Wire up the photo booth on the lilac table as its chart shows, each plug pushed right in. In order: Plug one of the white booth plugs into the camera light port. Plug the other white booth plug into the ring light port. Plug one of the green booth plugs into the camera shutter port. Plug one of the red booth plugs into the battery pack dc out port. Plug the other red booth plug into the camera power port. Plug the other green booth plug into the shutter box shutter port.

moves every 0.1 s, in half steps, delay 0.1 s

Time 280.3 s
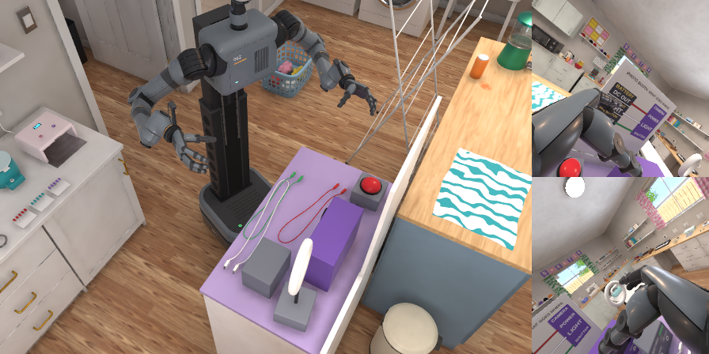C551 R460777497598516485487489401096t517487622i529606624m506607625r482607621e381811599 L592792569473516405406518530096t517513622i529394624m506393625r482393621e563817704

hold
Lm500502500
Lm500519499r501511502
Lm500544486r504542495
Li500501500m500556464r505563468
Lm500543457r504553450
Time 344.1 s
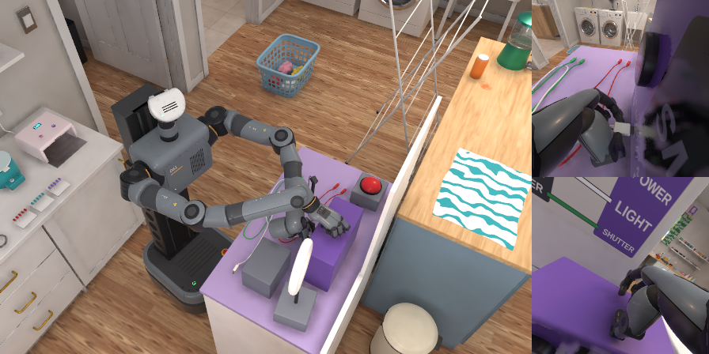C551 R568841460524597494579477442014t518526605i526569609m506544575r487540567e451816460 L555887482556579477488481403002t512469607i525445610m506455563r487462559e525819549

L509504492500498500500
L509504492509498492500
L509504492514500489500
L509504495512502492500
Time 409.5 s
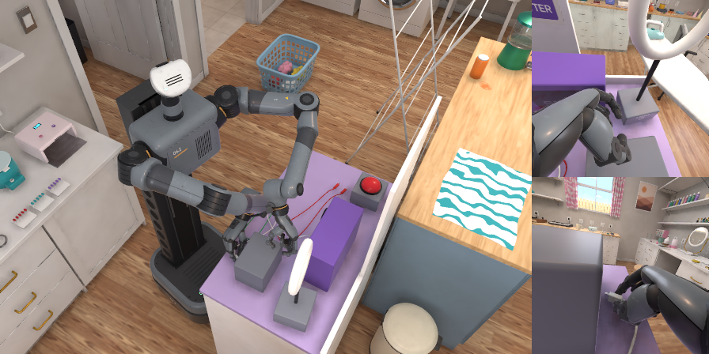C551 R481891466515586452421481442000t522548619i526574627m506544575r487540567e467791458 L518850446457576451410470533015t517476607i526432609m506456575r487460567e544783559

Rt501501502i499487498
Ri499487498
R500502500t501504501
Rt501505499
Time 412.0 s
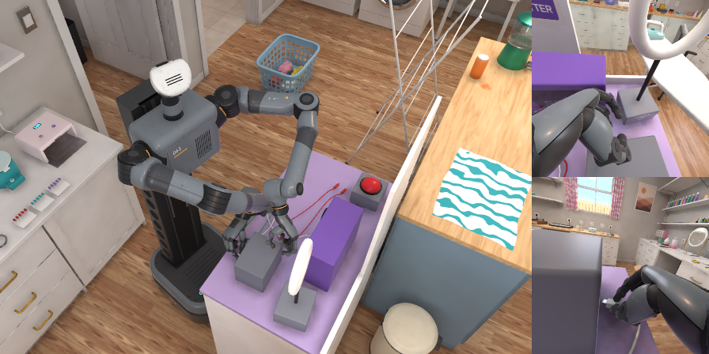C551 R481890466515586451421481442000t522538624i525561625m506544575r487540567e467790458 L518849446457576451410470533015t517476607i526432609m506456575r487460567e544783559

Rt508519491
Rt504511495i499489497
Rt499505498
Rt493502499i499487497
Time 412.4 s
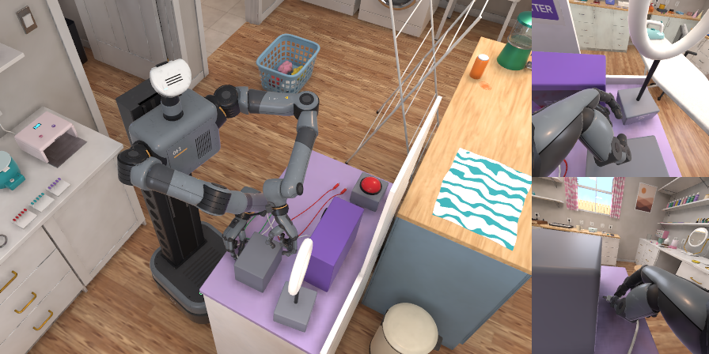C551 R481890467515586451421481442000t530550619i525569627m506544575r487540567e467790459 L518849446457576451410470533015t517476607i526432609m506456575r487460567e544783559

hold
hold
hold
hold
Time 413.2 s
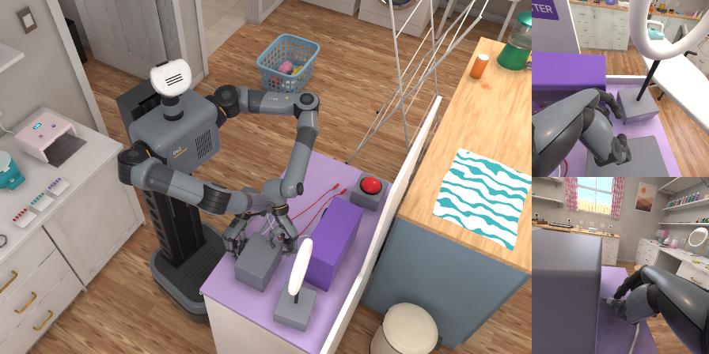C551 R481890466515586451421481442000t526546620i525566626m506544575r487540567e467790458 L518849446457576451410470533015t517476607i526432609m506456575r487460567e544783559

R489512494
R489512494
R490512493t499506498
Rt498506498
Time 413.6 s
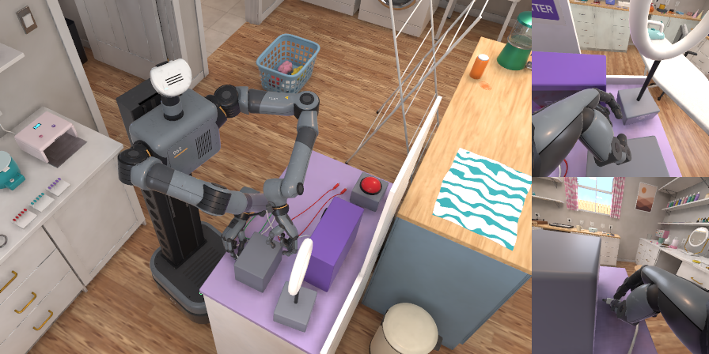C551 R480890466516586451421481442000t526545620i525565626m506544575r487540567e467789458 L518849446457576451410470533015t517476607i526432609m506456575r487460567e544783559

Rt496507498
Rt494507497
Rt493507497
Rt492507497
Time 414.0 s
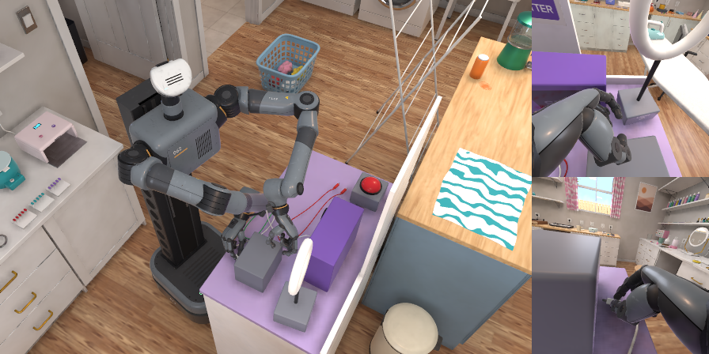C551 R480890466516586451421481441000t526545620i525565626m506544575r487540567e467789458 L518849446457576451410470533015t517476607i526432609m506456575r487460567e544783559

Rt495491502i500501499
R496508496t493465504i502518499m500500498r500500498
R499504499t496467503i502519499
R501498499t497474502m500500497r500500498
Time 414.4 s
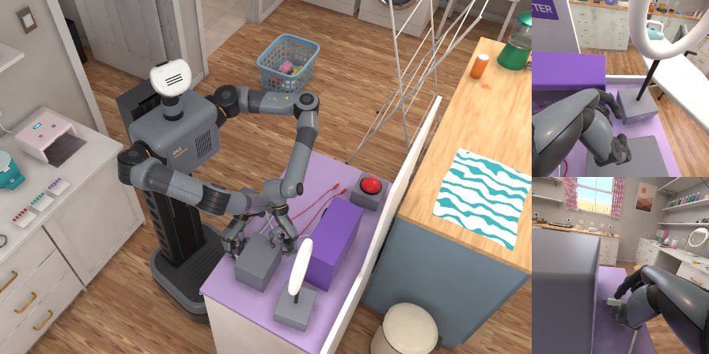C551 R479890465515586451421480442009t521534622i526573626m506544574r487541566e466790458 L517849446457576451410470533015t517476607i526432609m506456575r487460567e544783559

R504496502t496482501i500504500r500500498
R503488506t496489500i500499500m500500498
R500480508t497495500i500497500r500500498 L504500502
R493470510t499501500i500496500m500500499 L501500501
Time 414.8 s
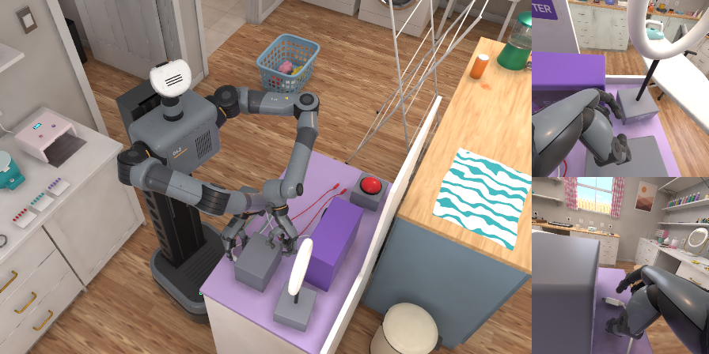C551 R479887466515586452421481442033t518513624i527582625m506544572r487541564e466788457 L518850446457576451410470533015t517476607i526432609m506456575r487460567e544783559

R490466512t500503500i500496500m500500499
R493478507t500492496i501505493m500500504r500500504
Rt500497489i501500485 L499500499
Rt500501485i500499485
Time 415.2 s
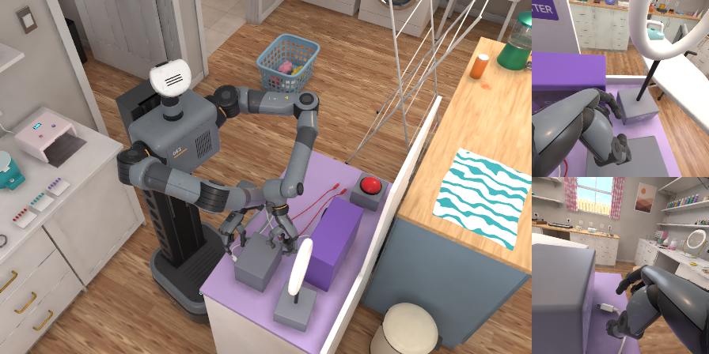C551 R478882468515586452421481442031t517514623i526578624m506544571r487540564e466784456 L518849446457576451410470533015t517476607i526432609m506456575r487460567e544783559

Rt500506487i500494490r500500501
Rt500505494i500497497
Rt500503498i500497500
Rt505505504i499493503
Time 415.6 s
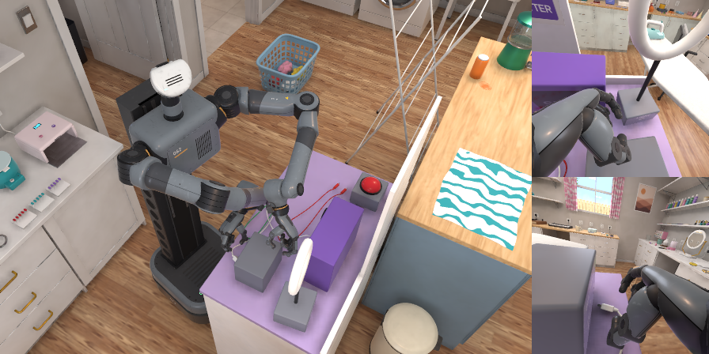C551 R478882468515586452421481442027t517517608i527575609m506544575r487540567e466784456 L518849446457576451410470533015t517476607i526432609m506456575r487460567e544783559

Rt505518501i499493503
Rt504526499i499494503
Rt503529495i500499503
Rt503525494i500501503
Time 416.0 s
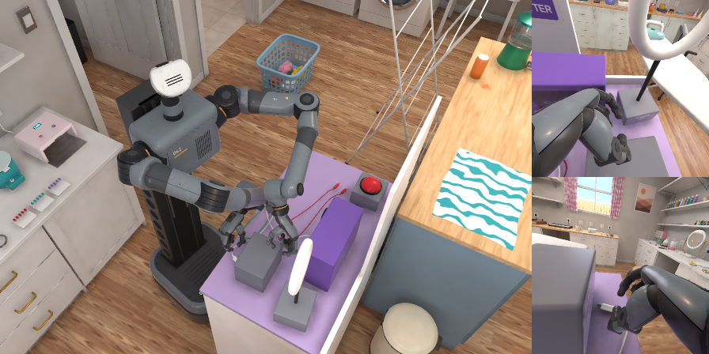C551 R478882468515586452421481442009t522531610i526569612m506544575r487540567e466784456 L518849446457576451410470533015t517476607i526432609m506456575r487460567e544783559

Rt502516496i500503503
Rt501508499i500503503
Rt499502503i500503503
Rt499500506i500504503
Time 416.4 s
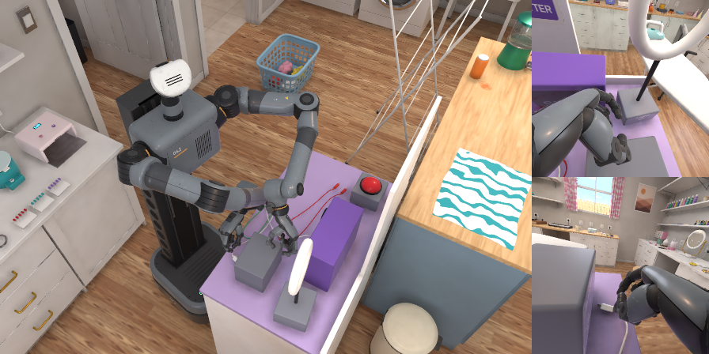C551 R478882468515586452421481442000t524556606i526572617m506544575r487540567e466784456 L518849446457576451410470533015t517476607i526432609m506456575r487460567e544783559

Rt499499506i500504503
Rt499498506i500504503
Rt499498505i500504503
Rt499497504i500505502
Rt500498503i501505502
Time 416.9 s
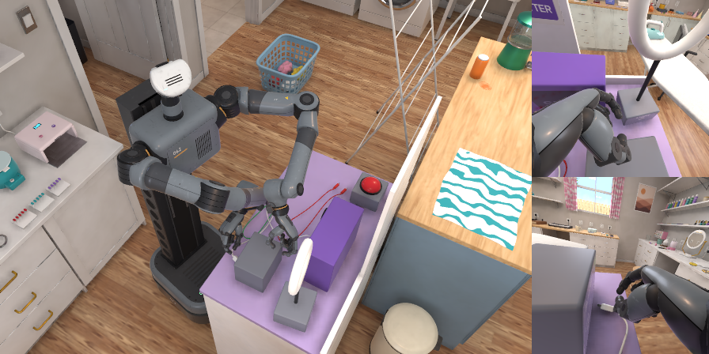C551 R478882468515586452421481442000t523554615i526578622m506544575r487540567e466784456 L518850446457576451410470533015t517476607i526432609m506456575r487460567e544783559

R504508496500498500500t500498503i501506502
R507514490497496500500t500497503i501505502
R507518487497496500500t499496503i500505501
R509516489499496499500i500505501
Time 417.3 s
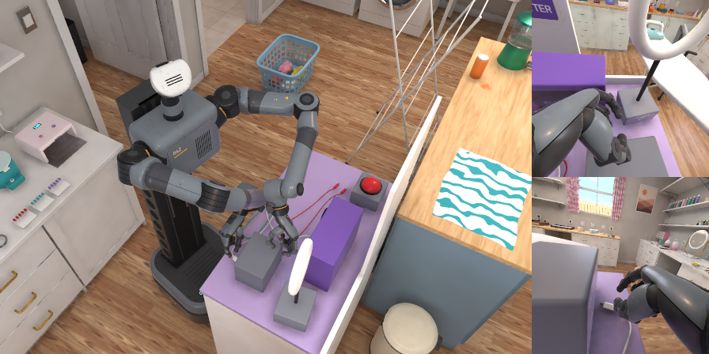C551 R479884467516586451422480440000t522551618i527585624m506544575r487540567e466785457 L518850446457576451410470533015t517476607i526432609m506456575r487460567e544783559

R506510495
Rt500499501
Ri500501500
hold
hold
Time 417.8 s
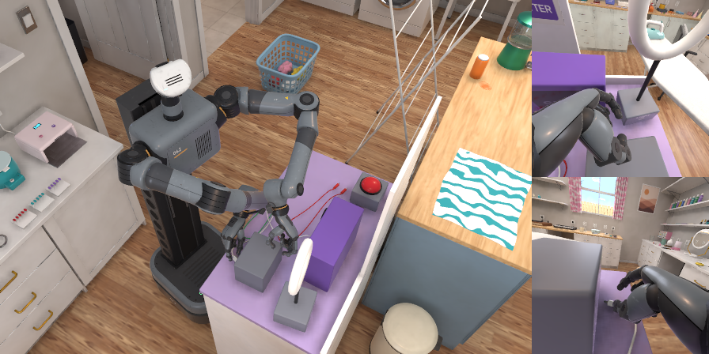C551 R480886465517585451423481439003t522548620i527590625m506544575r487540567e467786457 L518850446457576451410470533015t517476607i526432609m506456575r487460567e544783559

R501502499
R501506499
R500510500
R500512500499500499500
R499512499
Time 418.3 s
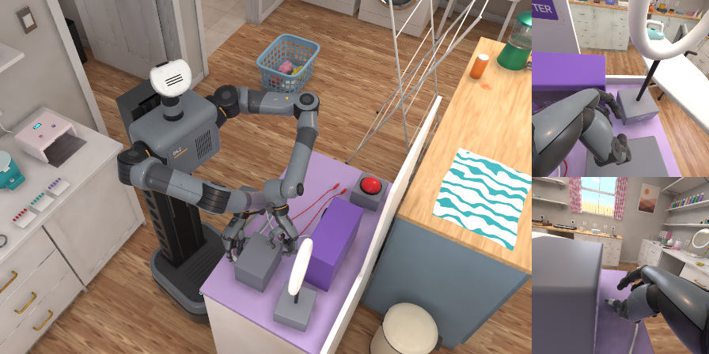C551 R480887465517585451423481439003t522548621i528590625m506544575r487540567e467787458 L518850446457576451410470533015t517476607i526432609m506456575r487460567e544783559

R499512499
R500510500
R500510500
R499510501
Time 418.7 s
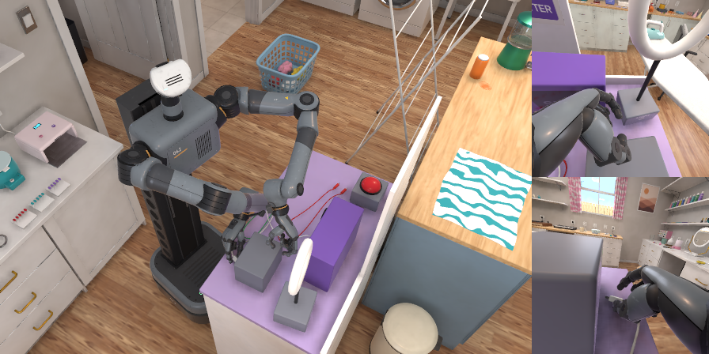C551 R480889465518585450423481440003t522548621i528590625m506544575r487540567e467789458 L518850446457576451410470533015t517476607i526432609m506456575r487460567e544783559

R499510501
R500510500
R500498500t499499500
Rt497496501
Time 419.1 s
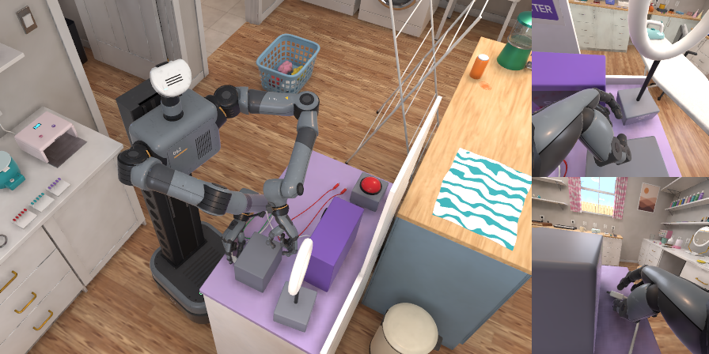C551 R480891465518585450423481440001t523549620i528590625m506544575r487540567e467791459 L518849446457576451410470533015t517476607i526432609m506456575r487460567e544783559

Rt498497501
Rt500499500
Rt501500500
Rt501501500
R499500499
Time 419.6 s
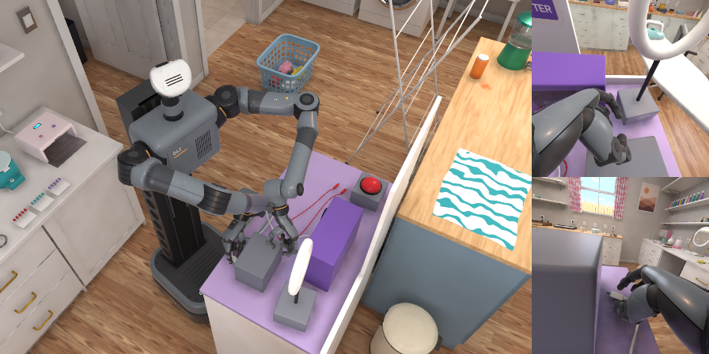C551 R480891465518585450423481440004t522547620i528590625m506544575r487540567e467790459 L518850446457576451410470533015t517476607i526432609m506456575r487460567e544783559

R496500496
R493500493
R490500493
R490500493
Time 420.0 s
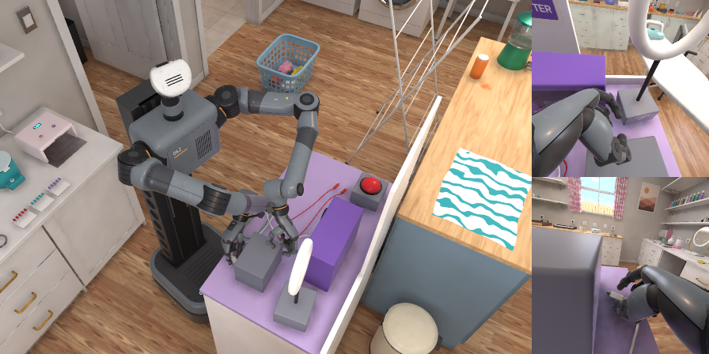C551 R479891464518585450423481440003t522548620i528590625m506544575r487540567e467790458 L518850446457576451410470533015t517476607i526432609m506456575r487460567e544783559

R493500493t499499500
R493500493
hold
hold
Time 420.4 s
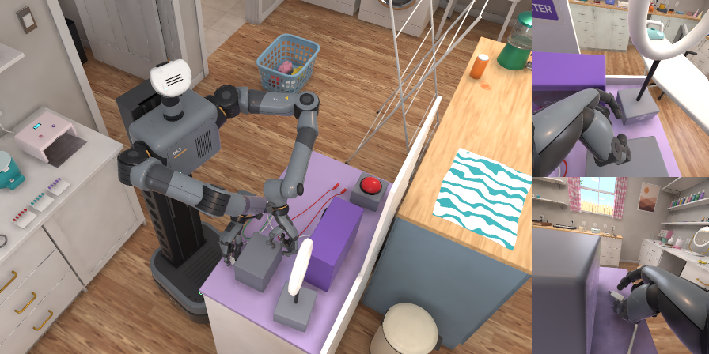C551 R478891463518585450423481440003t522547620i528590625m506544575r487540567e466789457 L518850446457576451410470533015t517476607i526432609m506456575r487460567e544783559

Rt499501499
Rt500502499
Rt500503498
Rt501500500
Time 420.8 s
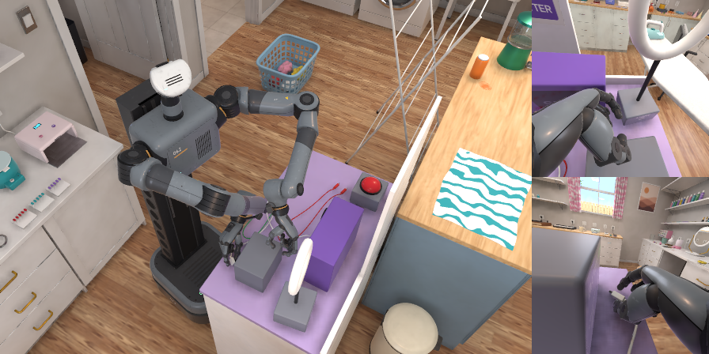C551 R478891463518585450423481440002t521548619i528590625m506544575r487540567e466789457 L518850446457576451410470533015t517476607i526432609m506456575r487460567e544783559

Rt500499501
hold
Rt500499501
hold
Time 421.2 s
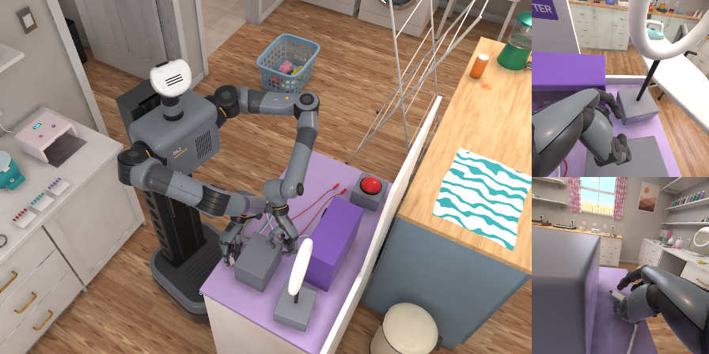C551 R478891463518585450423481440003t521548620i528590625m506544575r487540567e466789457 L518850446457576451410470533015t517476607i526432609m506456575r487460567e544783559

Rt500499501i499491500
Rt501498501i499486501
Ri499491502
Ri499492501
Rt500499499i499492501
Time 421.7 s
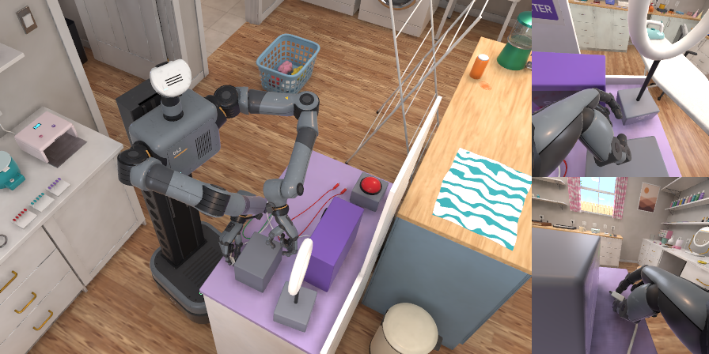C551 R478891463518585450423481440000t522548621i527580625m506544575r487540567e466789457 L518850446457576451410470533015t517476607i526432609m506456575r487460567e544783559

Rt499501499i499490501
Rt498502498i499490500
Rt498504498i499487499
Rt499505498i499487498
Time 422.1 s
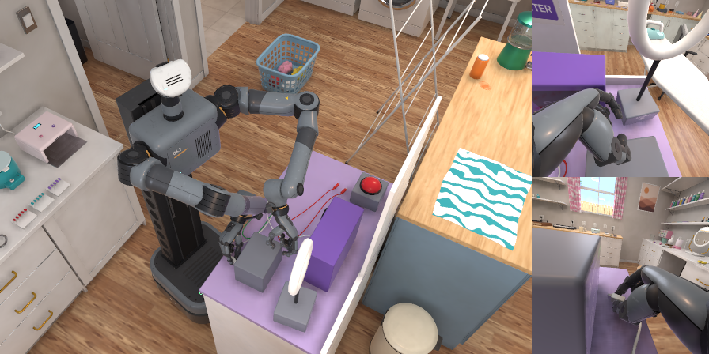C551 R478891463518585450423481440000t522547620i526573627m506544575r487540567e466789457 L518850446457576451410470533015t517476607i526432609m506456575r487460567e544783559

Rt500506498
Rt501506499
Rt503507499
Rt504507500
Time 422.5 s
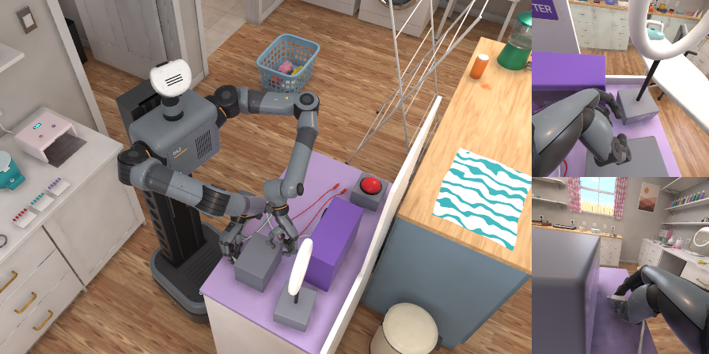C551 R478891463518585450423481440000t520548620i525569627m506544575r487540567e466789457 L518850446457576451410470533015t517476607i526432609m506456575r487460567e544783559

R499500499
R499498499
R501496499
R501496499
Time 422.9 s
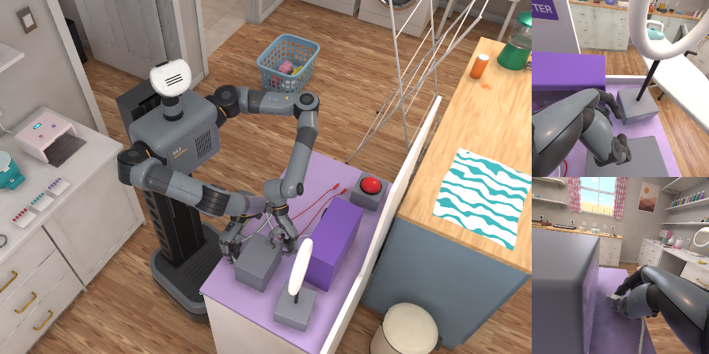C551 R477891463518585450423481440000t522548622i526570628m506544575r487540567e466789457 L518849446457576451410470533015t517476607i526432609m506456575r487460567e544783559

hold
hold
Rt500504498
Rt504505494
Rt506505494
